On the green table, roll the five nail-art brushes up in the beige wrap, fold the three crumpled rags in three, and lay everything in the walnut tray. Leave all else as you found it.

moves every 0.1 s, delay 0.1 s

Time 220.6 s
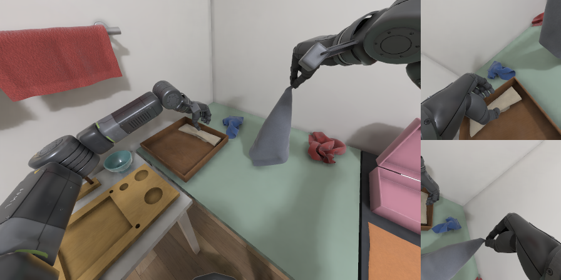C541 R555535347514588546475458587000t514542625i517551626m507545563r490543556l478542551e612544269 L488590379509599510435513425036t515479624i521428625m504428625r487427622l473426609e409563307 E512532

hold
hold
hold
hold
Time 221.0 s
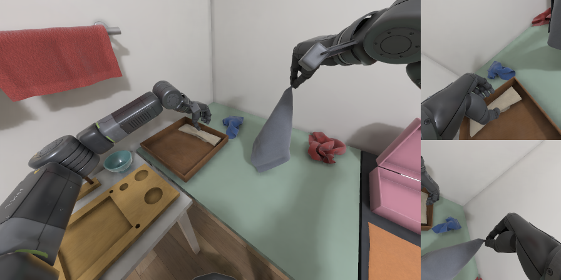C541 R555535347514588546475458587000t514542625i517551626m507545563r490543556l478542551e612544269 L488590379509599510435513425036t515479624i521428625m504428625r487427622l473426609e409563308 E512532

hold
hold
hold
hold
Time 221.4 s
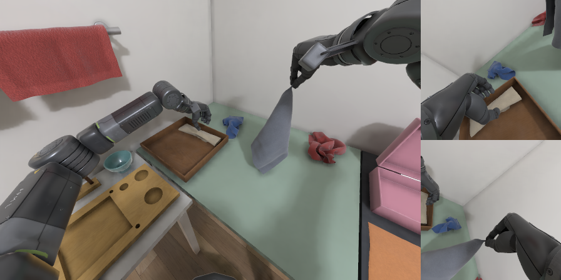C541 R555535347514588546475458587000t514542625i517551626m507545563r490543556l478542551e612544269 L488590379509599510435513425036t515479624i521428625m504428625r487427622l473426609e409563308 E512532

hold
hold
hold
hold
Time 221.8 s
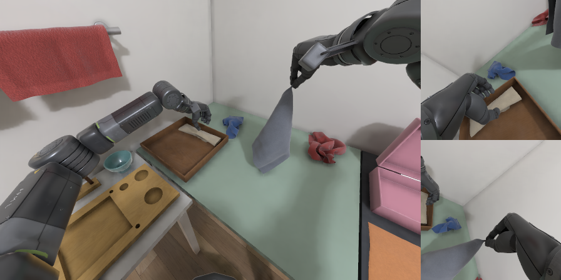C541 R555535347514588546475458587000t514542625i517551626m507545563r490543556l478542551e612544269 L488590379509599510435513425036t515479624i521428625m504428625r487427622l473426609e409563308 E512532

hold
hold
hold
hold
